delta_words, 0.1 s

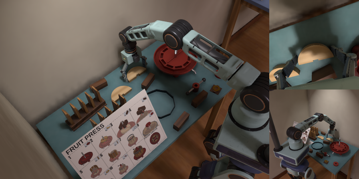R -70 1132 898, 8 99 -11, 78 0 62, 128. Base. Camera 1919, -5 82 57, 100 7 0

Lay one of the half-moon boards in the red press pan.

R right 0 close 40
